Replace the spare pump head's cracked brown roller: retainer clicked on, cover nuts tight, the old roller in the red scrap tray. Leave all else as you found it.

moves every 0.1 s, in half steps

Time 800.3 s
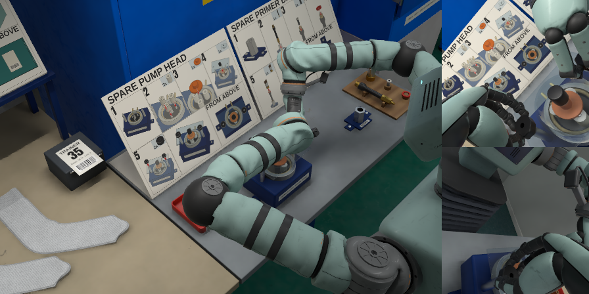C546 R540760509500600500480500402016t519525604i520553605m503553605e613720536 L518760487500600500563500423010t505470602i525446605m504449603e489704412

R504496499500588500500t489521491i499491497m503493496 L510496503500588500500t514488496i491512495m501502499
R504496499498602501500t490517493i499494498m502494497 L509498501500602500500t514494499i494509497m501500500
R503496501499606503500t493514495i499496499m501494498 L511498502499608498500t511496500i496508498m501498501
R501496502501606502500t497519494i499495499m500491497 L511498502499610498500
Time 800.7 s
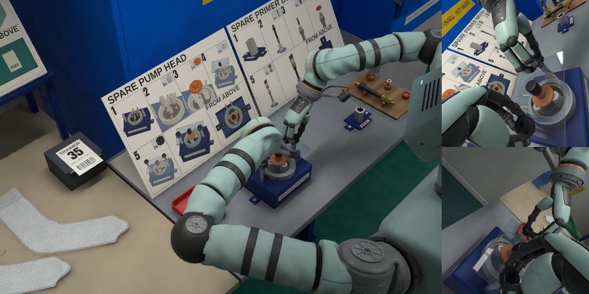C546 R541760508501600500423501436019t510523604i521553605m506556605e628714540 L518760487499600499502499400016t511474603i521442606m504448604e483715400

R503496503501606502500t501527490i498491497m499486495e527430492 L513498499501608497500t508489496i497516495m502502499
R503496503499604503500t503535484i497487495m498483492 L513498499501604497500t508479492i496520493m501507497
R503496503500604500500i497486495m498482492 L512498498499606498500t508475488i496523491m501511495
R503496503502606499500t503532485i497487495 L513498495500608500500t508471485i496524490m501513494
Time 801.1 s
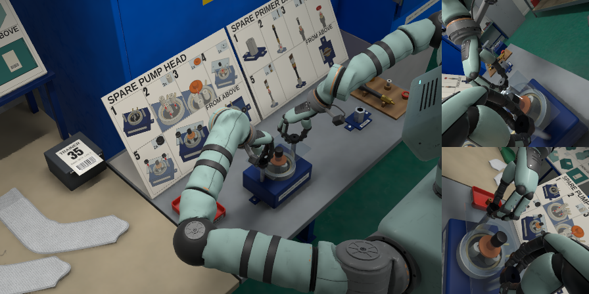C546 R540760508501600498402501521018t511524604i521552605m504556605e630700537 L518760489499600500422499437016t512473603i521442606m504447604e484724403

R505496502503608501500t501516495i499494498m501491497 L512498493500608500500t504485495i498512497m501506498
R505494502503608501500t499499500i501500500m501500500 L512498491497608499500t500501500i500499500m500499500
R505494502503580501500t499499500i500501500m501501500 L509498490498580501500t501502500i500498500m500499500
Rt498498500i499501500m500502500 Lt503502500i500497500m500498500
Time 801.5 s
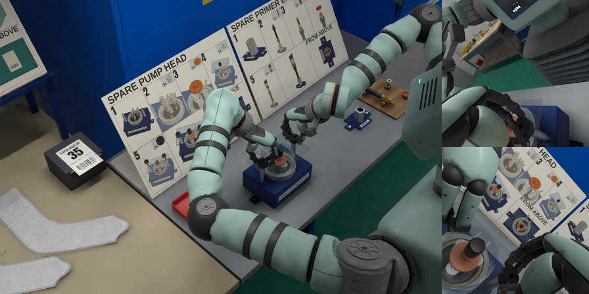C546 R540760509499600499435500576022t511521604i522555605m505558606e616690530 L519760488500600500400500498020t508476603i521441606m503446604e489726418

R506496498504476499500t498499500i499502500m500502500 L506498493500478500500t504501500i500497500m501498500
R504498499501426497500t499497500i500502500m500503500 L504498494500426500500t504502500i500496500m500496500
R504498500500400500500t501495500i499505500m500505500 L502498495500400500500t505504500i499497500m501494500
R504498500501392502500i499506500m500503500 L503496497500394500500t505505501i499499500m501493501
